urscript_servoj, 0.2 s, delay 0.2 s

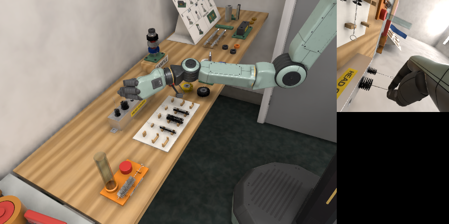R joints -35 12 83 72 -27 -144, 615 478 136, 89 40 -21, -37 91 20, 0, tips 19 49 148, 22 65 150, 8 54 76, -13 51 68. Torso joints 707. Base. Camera -47 881 684, 54 -51 -67, -73 -68 -7
servoj([-0.6186, 0.2177, 1.4530, 1.2500, -0.4632, -2.5188])
rq_move(255)
set_thumb([0.019, 0.049, 0.148])
set_index([0.022, 0.065, 0.150])
set_middle([0.008, 0.054, 0.076])
set_ring([-0.013, 0.051, 0.068])
set_torso([0.707])
set_base([0.000, 0.000, 0.0000])

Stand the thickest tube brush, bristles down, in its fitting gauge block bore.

servoj([-0.6199, 0.2143, 1.4584, 1.2437, -0.4633, -2.5118])
set_thumb([0.019, 0.045, 0.148])
set_index([0.021, 0.069, 0.150])
set_ring([-0.013, 0.050, 0.068])
set_base([0.000, 0.000, -0.0002])
